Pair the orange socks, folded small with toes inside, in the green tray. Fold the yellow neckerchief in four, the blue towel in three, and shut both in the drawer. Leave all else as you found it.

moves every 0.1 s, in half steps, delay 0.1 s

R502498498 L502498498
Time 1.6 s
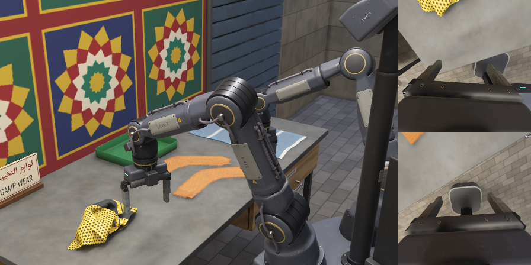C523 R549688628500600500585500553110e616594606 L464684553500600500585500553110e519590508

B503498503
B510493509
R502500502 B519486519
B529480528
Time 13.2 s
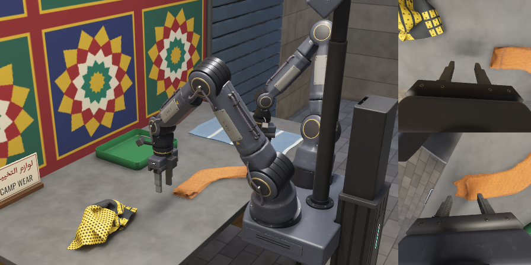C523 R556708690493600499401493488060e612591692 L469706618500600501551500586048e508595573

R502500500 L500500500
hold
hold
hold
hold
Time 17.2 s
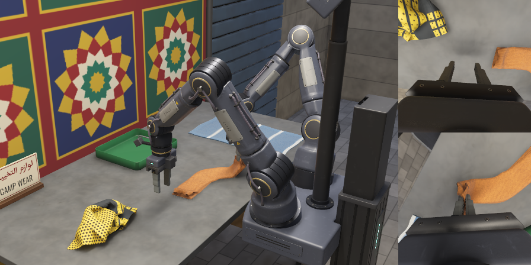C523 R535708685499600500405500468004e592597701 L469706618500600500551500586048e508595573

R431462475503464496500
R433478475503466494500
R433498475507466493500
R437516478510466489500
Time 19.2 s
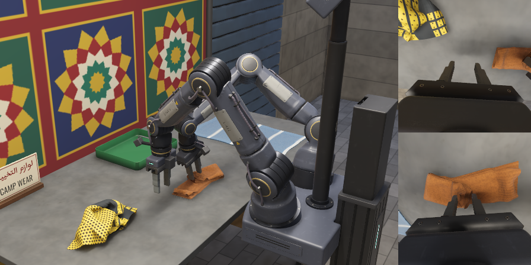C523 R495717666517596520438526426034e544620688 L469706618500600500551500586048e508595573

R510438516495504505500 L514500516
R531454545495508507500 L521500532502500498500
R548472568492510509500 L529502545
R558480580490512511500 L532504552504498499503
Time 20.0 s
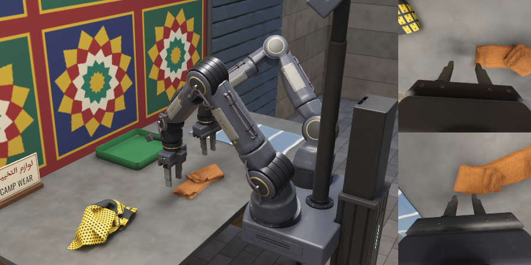C523 R512704692506600507426509433034e574606705 L480707635502600504550495587052e506597581

R561484587490514511500 L536504554504498499500
R558486582491512509500 L533504550
R535490550495506505500 L522502530502500498500
R514496516
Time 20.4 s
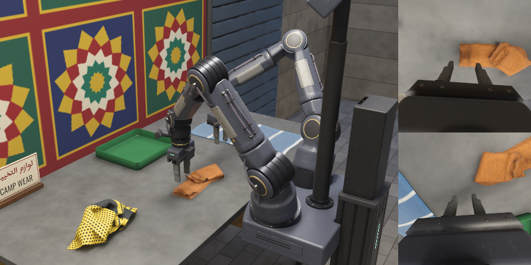C523 R523701708499600500420500439034e591603709 L486708645503600506549493587052e506598587

R500498498500500500500 L500498498
hold
L500504500
L502534502
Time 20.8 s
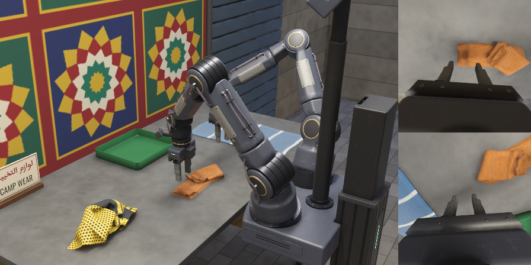C523 R523701708499600500420499439034e591603709 L486709645504600506549493587052e506598587

L502564502500498500500
L502576502
L502566502
L502548500
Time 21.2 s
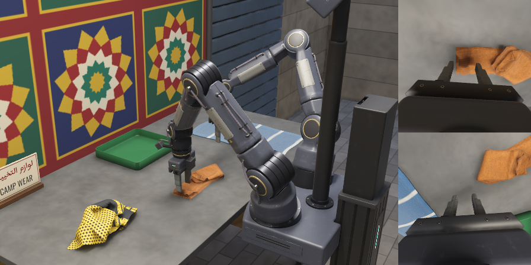C523 R523701708499600500420500439034e591603709 L486723646504600506548493587052e501604595

L502530498
L500512498
L500504498
hold
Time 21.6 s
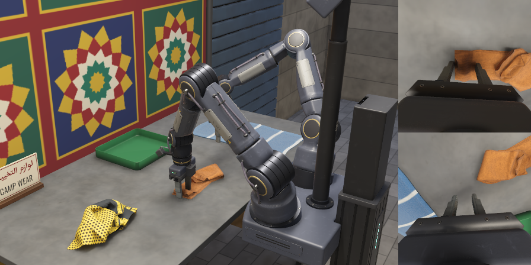C523 R523701708499600500420500439034e591603709 L486727646503600506548493587052e500606598

hold
L502504502500500500491
L505504505500500500477
L506504511
L510504516502500498462
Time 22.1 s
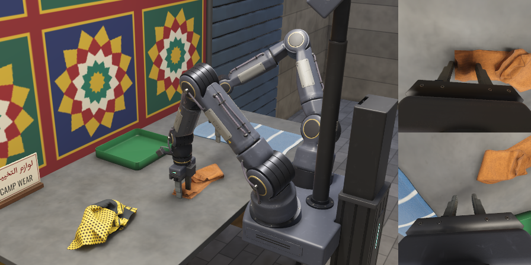C523 R523701708499600500421500439034e591603709 L486727647503600505548494588050e500606599

L512506516
L508506511500500500464
L509506508
L509508506
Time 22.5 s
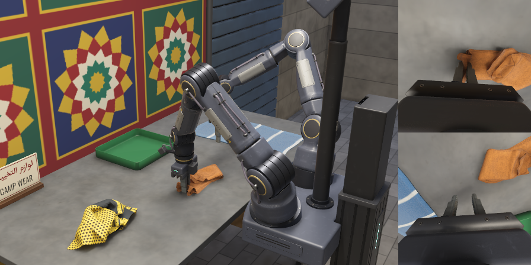C523 R523701708499600500420500439034e591603709 L488726651503600506548493587005e501606601

L507508505
hold
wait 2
L504506501
L504504501
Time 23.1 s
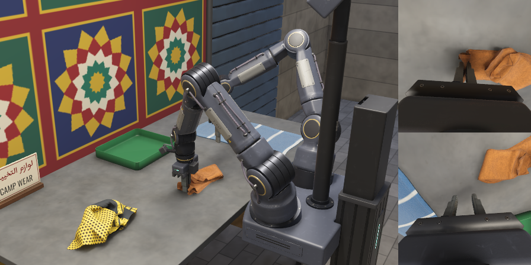C523 R523701708499600500420500439034e591603709 L488726651503600506548493587005e501607601

hold
hold
L509470508496500501500
R504498501500502500500 L516436517493500505500
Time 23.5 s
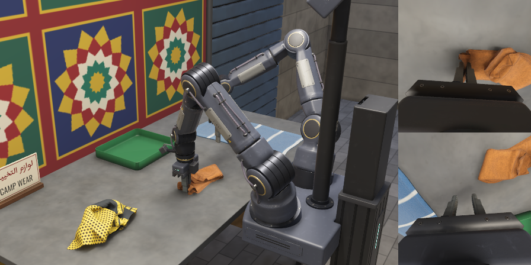C523 R523701708499600500420500439034e591603709 L489726652503600506548493587005e502606601

R511496510500510500500 L519420523493500505500
R519496523500520500500 L520428526493500503500
R528494539500532500500 L523444532496500501500
R536492552500542500500 L527458537498500502500
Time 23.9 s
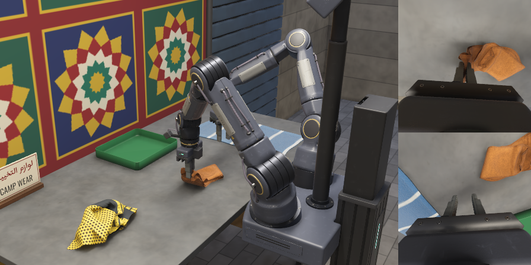C523 R525701711500600500415500448034e594602708 L492711657500600501548499588005e510600601

R543490562500548500500 L528464539498500502500
R541490559500548500500 L530472541498500502500
R533492546500538498500 L531492545491500505500
R523494534500528498500 L534512552485500508500
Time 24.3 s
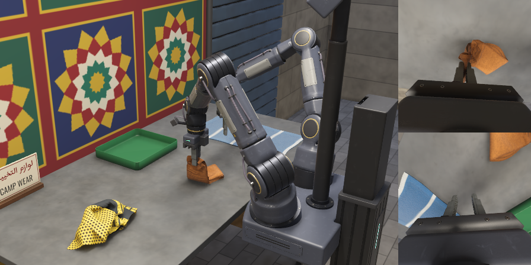C523 R533699724500600500402499479034e599600707 L498705666499600499548501588005e514600607

R514496516 L538536557480500511500
R505498505502504500500 L538550555477500515500
L535552546477500515500
L527546537482500511510
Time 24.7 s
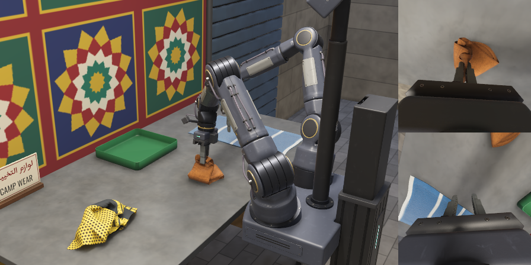C523 R536698727500600500401500488034e600600707 L506713678491598483547519586005e522610627

L517528523491500505506
L510510514498500502518
L507500509
L507498509502500500519
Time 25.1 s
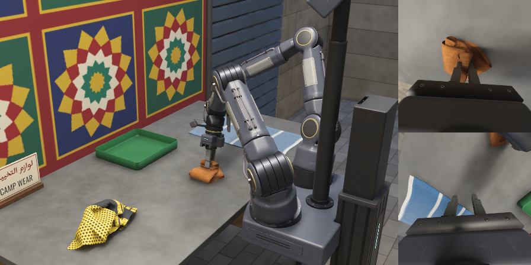C523 R535698727500600500401500487034e600600707 L509718683487597477546526585015e524616633

L508498511
L512498516
L518496529
L524490540
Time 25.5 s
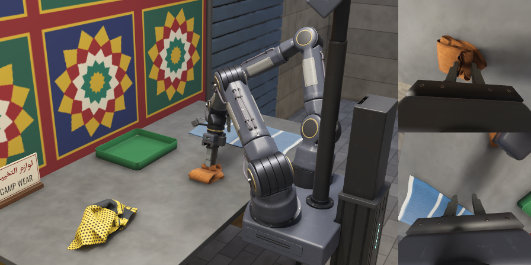C523 R536698727500600500401500487034e600600707 L511718687487597478546526585034e526618636

L522466538
R499498494500502500507 L515442523
R491498480500506500500 L495436493
R483500465500512500518 L475450464500500500503e479466464
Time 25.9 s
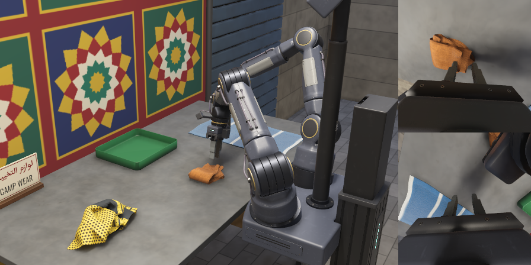C523 R535698726500600500401500489041e600599707 L514708693487597478547526585034e528616635

R472502449500518500500 L454466436
R465504438500524500512 L442480420
R462504431500526500500 L437486411
R462504431500526500511e466506497 L439488411
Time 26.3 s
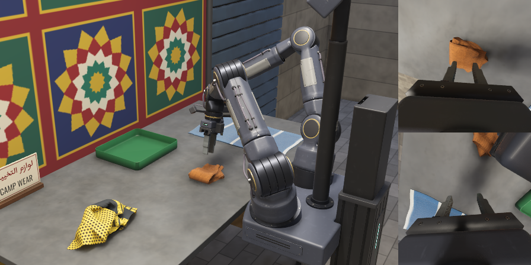C523 R529699716500600500400500503064e594599705 L505703680487597478547526585037e522607623

R462504433500526500500 L439486411
R462504433500526500512 L437486411500500500503
R464504434500526500500 L437486411
R462504431500526502511 L439486411
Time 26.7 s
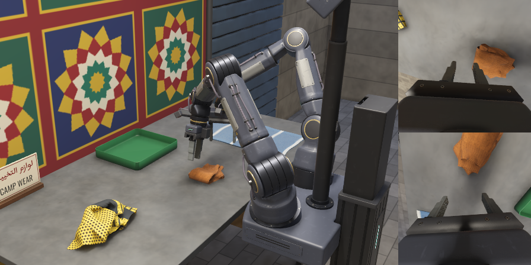C523 R520701700501600500403501524087e586600703 L490700659488597478547525585040e516600609

R462504431500526502500 L437486411
R464504434500526500512 L439486413500500500504
R464504435500526500500 L439486413
R465504438500524500500 L444488418
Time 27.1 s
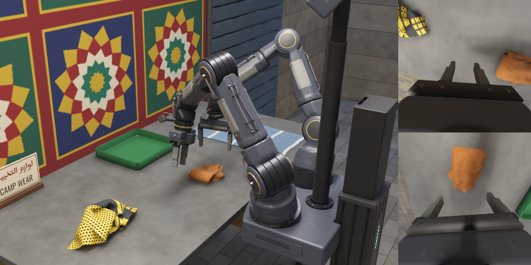C523 R513702688500600500409500541110e576601699 L478698643488597478547525585044e513596595

R480502460500514500500 L466492448
R494500485
hold
hold
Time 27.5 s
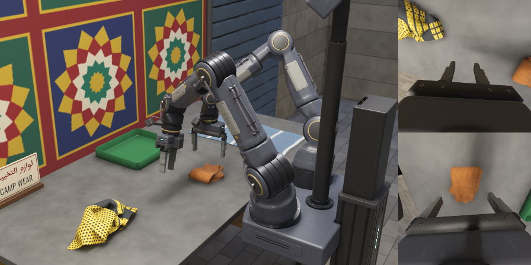C523 R509702681500600500413500548110e573601697 L472697634488597478547525585044e512595591

hold
hold
R491532492500508500500
R480564487500514500500
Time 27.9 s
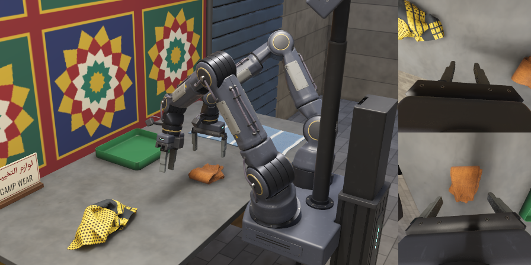C523 R508704681500600500413500550110e571602697 L472697634488597478547525585044e512595591

R483572489500510500500
R493560495500504502500
R500552498
R502550498
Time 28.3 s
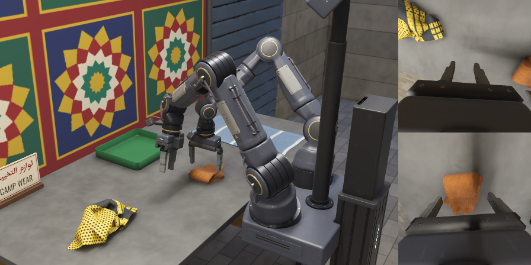C523 R506720679500600500416500554110e562608697 L472697634488597478547525585044e512595591

R502544498
R502536498500500500490
R502526500
R500514500500500500471
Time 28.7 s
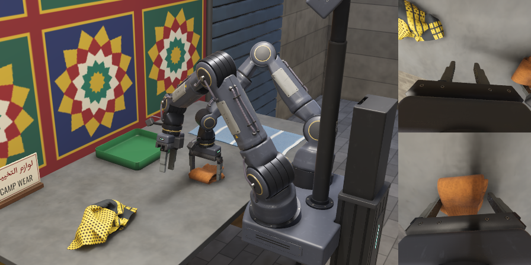C523 R506726679501600500416501554095e558612697 L472697634488597478547525585044e512595591

R500508500
R500508500502500502490
R500506502501498504490
R500506502501498504490
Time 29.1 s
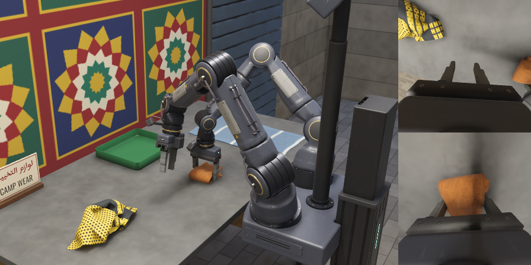C523 R506727679501600499416501554072e558612697 L472697634488597478547525585044e512595591

R499508504502498502490
R500508502502498502490
R500508502501498504490
R498506502501498504490
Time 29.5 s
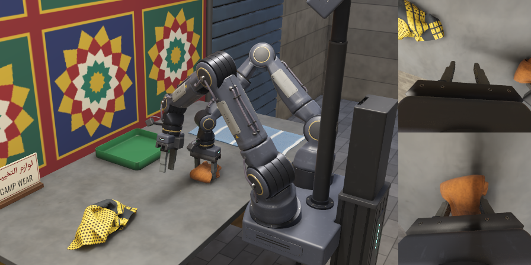C523 R506727679501600499415501553053e558612697 L472697634488597478547525585044e512595592

R497508504501498504490
R500508502502498502490
R500508502502498502490
R500508502500500502490
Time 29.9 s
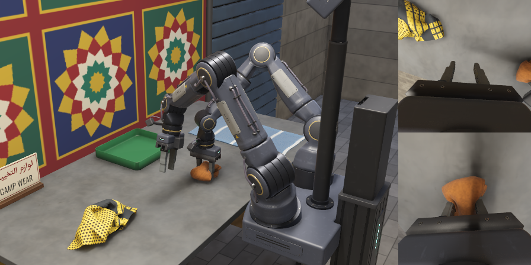C523 R506726679501600500415501552035e557612697 L472697634488597478547525585044e512595592

R500508502499500504490
R500508502501500504490
R500508502502500502490
R500508502500500500490
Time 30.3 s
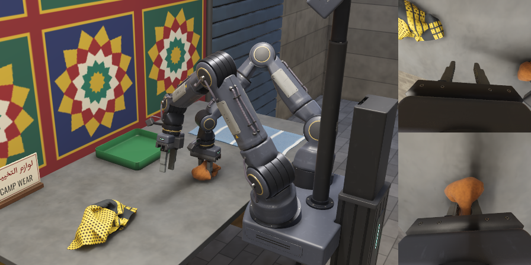C523 R506726679500600500415500552019e558612697 L472697634488597478547525585044e512595592

R502508500500500500490
R502508500500500502491
R502508500500498502491
R502508500500498502491
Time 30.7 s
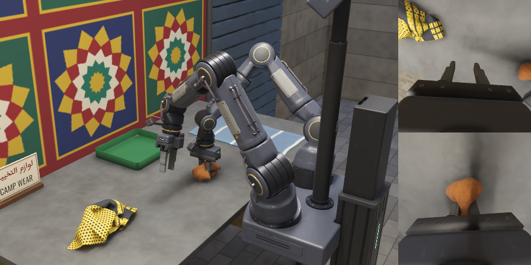C523 R506726679500600500414500552016e558612697 L472697634488597478547525585044e512595591

R502508500500500500492
hold
hold
hold
R488474510 L495500495
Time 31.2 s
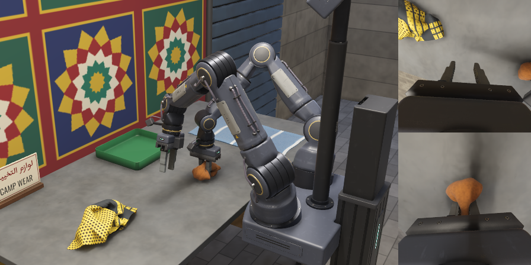C523 R505726679500600500415500552017e558612697 L472697634488597478547525585044e512595591

R472440522 L489502492502498500500
R459420528500500502500 L487502490502496498500
R457424530501500504500 L490502488502498498500
R445440540505500509500 L490504488504498499500
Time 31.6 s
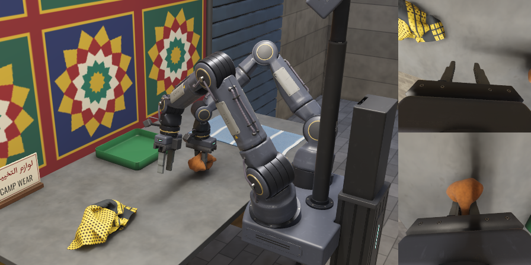C523 R499715684499600500414499552016e562609698 L469697632489597479545524586044e511596590

R431460550508502511500 L489504490
R418478558512502516500 L487504490502498498500
R411488565515500521500 L487504490502496498500
R404490568514500525500 L487502490504496499500
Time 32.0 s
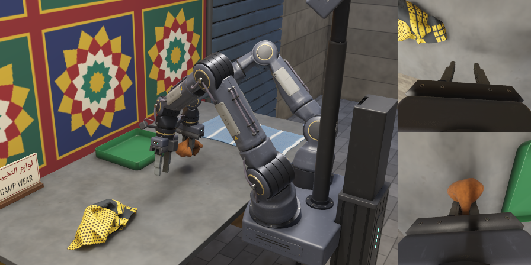C523 R481707697488599508416486552016e557613698 L466699630490598481544521587044e510596589

R406490568514502525500 L489502490
R404490570514502525500 L489502490502498498500
R404490570514502525500 L489504490502498498500
R404490570516502525500 L487504490504498499500
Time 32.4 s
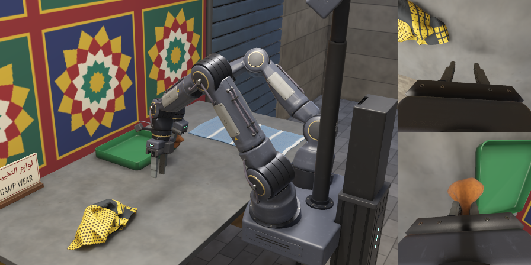C523 R460705711473595517420468551016e550621698 L463699628492598483543519588044e508597587

R406490568515502523500 L487504490
R413498561513500520500 L489502490504498501500
R424514555511500518500 L489502490502496498500
R438534545508502513500 L490502488502496498500
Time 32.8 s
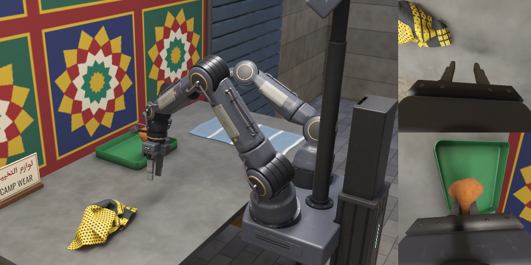C523 R442706725461588525425453547016e541635697 L461700626493599485541516590044e507597586

R450552535 L487504490502498498500
R466560523 L487502490504498499500
R479558515502500502500 L487502490
R491548509 L489502490504498501500
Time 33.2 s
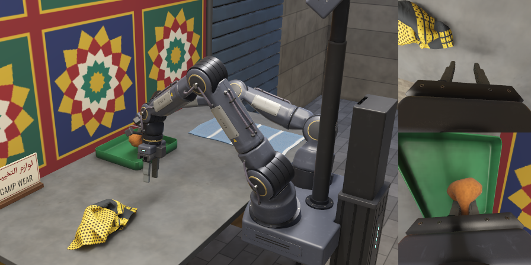C523 R434716730459587527427451548016e533653695 L458701624494599487540514591044e506598584

R498536502502500502510 L489504490502498498500
L489504490502496498500
R502498500500500502532 L489504490
R500490500 L489502490504498501500
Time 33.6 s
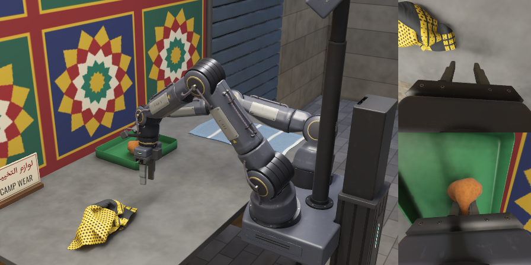C523 R433722731458587527427450547032e532656694 L455702622495599489538512592044e504599583

R500488500500500500536 L487502490504498499500
R502490498 L487502490504498499500
R504488499500500500519 L489502490502498498500
R509474495 L489502490502498498500
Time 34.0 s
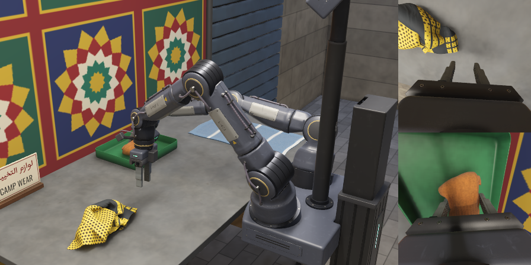C523 R433720731458587527427450547075e532656694 L452703620496600491537509592044e503599582

R516458490 L489502492504496499500
R525436486 L487502490
R534422479 L487502490502498500500
R545422473499500496500e538418514 L489502490502498498500
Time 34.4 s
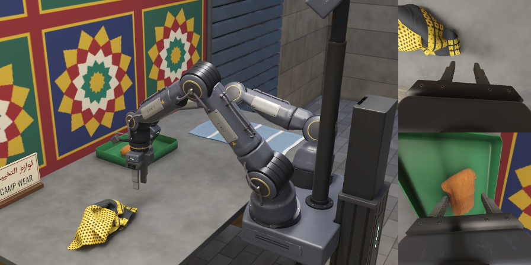C523 R437708728458587527427450547080e537641696 L449704618497600494535507593044e501601581

R556430466495500491491e541424513 L489504490504498499500
R570450456488500484500 L489502490504498501500
R586464445485500477483 L487502490502496500500
R597474438482500473500 L487502490502496498500
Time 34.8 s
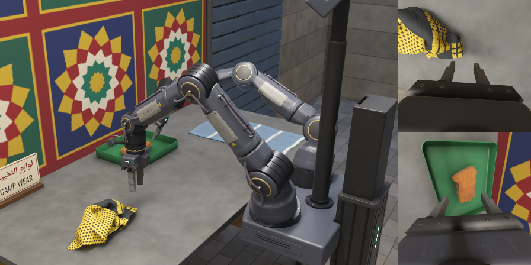C523 R451697719467592521423461550069e547625698 L446705616498600496533505594044e499601579

R599478437480500473487 L489504490504498499500
R601480435480500471500 L489504490504498499500
R601480435480500471492 L489502492
R601480435480500471500 L489502492502498498500
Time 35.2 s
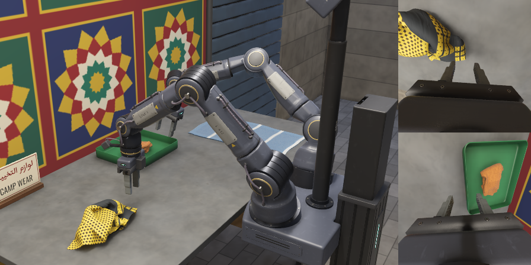C523 R472692706486599509417484554048e556614699 L443706614499600498532502595044e497603578

R595480440482500471500 L489502490502498498500
R563486459487500480500 L493500493502498500500
hold
R504500499
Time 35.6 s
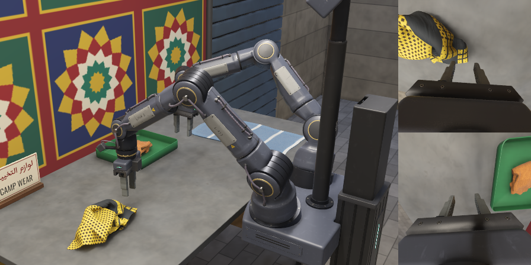C523 R485689697500600500416499554048e561610699 L442706613500600500531500595044e496604577

hold
L502504500
L504536501
L508570501
